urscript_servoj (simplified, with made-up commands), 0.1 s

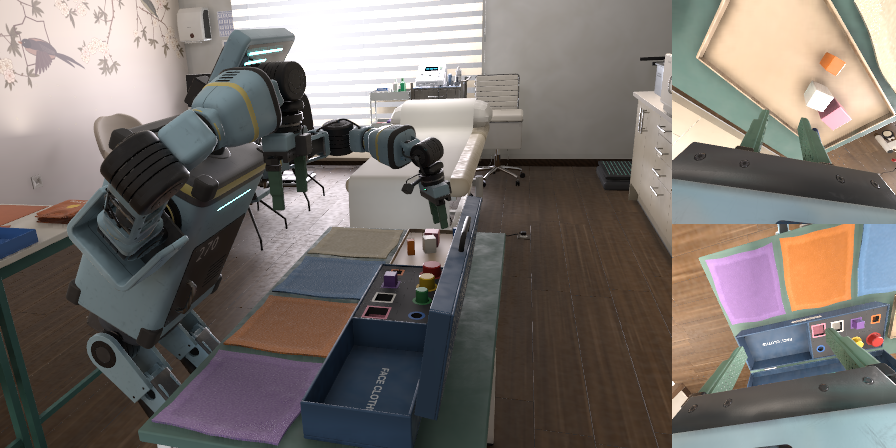R joints 158 42 -89 108 -53 106 -108, 390 -186 366, 0 0 -100, 0 100 0, 110. L joints 132 57 -107 86 -91 79 -120, 592 416 116, 16 9 -98, -52 85 -1, 41. Torso joints 375. Base. Camera 796 -1159 654, -30 90 -32, 95 29 -7
right: servoj([2.7621, 0.7404, -1.5485, 1.8925, -0.9233, 1.8460, -1.8905])
right: rq_move(0)
left: servoj([2.3075, 0.9865, -1.8593, 1.4923, -1.5941, 1.3842, -2.0908])
left: rq_move(159)
set_torso([0.375])
set_base([0.000, 0.000, 0.0000])

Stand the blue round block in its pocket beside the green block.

right: servoj([2.7643, 0.7396, -1.5472, 1.8905, -0.9222, 1.8478, -1.8908])
left: servoj([2.2937, 0.9975, -1.8559, 1.3725, -1.5857, 1.3821, -2.1513])
